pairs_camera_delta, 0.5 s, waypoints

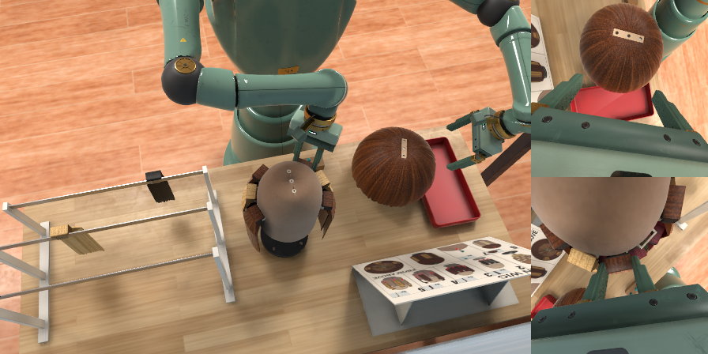R 96 -37 1029, -16 70 70, -91 -37 17, 37. L 488 -80 1115, -49 29 82, 18 -88 43, 110. Base. Camera 1205, 0 -43 -90

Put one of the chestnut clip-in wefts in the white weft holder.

R: position x=+8 y=-22 z=-10 rotation rx=+1.3 ry=+0.7 rz=-0.3 grip=-37 | L: position x=+0 y=+0 z=+0 | base forward=+0 left=+0 turn_left=+0.0
